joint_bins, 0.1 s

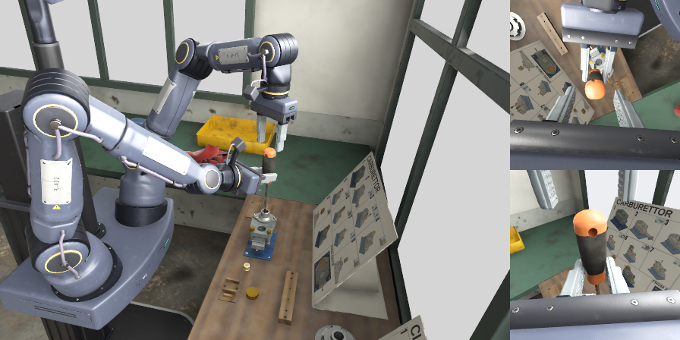R joints -43 23 -13 119 133 26 25, 461 109 280, 55 78 -30, 82 -57 0, 29. L joints -13 27 26 62 152 -105 88, 462 108 375, -1 0 -100, -82 57 0, 54. Torso joints 454. Base. Camera 564 -691 757, -14 85 -50, 98 20 5

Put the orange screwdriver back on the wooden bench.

129 124 128 131 126 127 129 0 128 128 128 128 128 128 128 124 128 128 128 128
